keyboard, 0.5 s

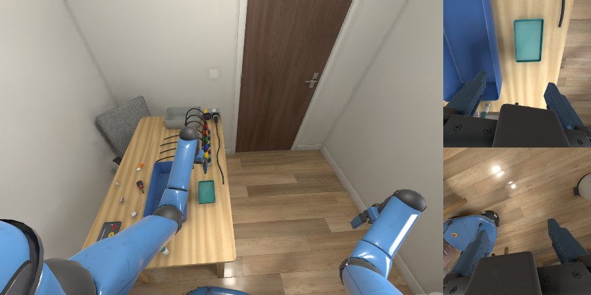R 615 749 270, 0 100 0, 99 0 -13, 94. L -131 676 515, 0 100 0, 99 0 -13, 94. Base. Camera 943, 0 71 70, 100 0 0

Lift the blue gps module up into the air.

R> a55 r4 w11 i9 q7 j1 L> a40 f13 s13 q14
